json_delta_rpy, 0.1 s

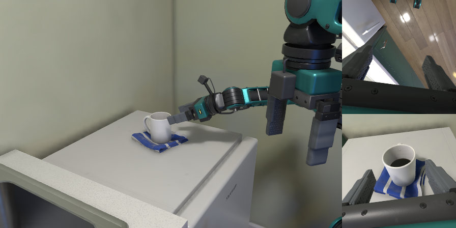R 365 -602 114, 71 -58 -40, -63 -78 0, 94. L 346 -29 289, 0 0 -100, 0 100 0, 94. Camera 650 328 511, -25 -89 -38, -96 28 -1

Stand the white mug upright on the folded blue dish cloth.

{"right": {"position": {"x": -3.6, "y": 2.9, "z": 6.0}}}
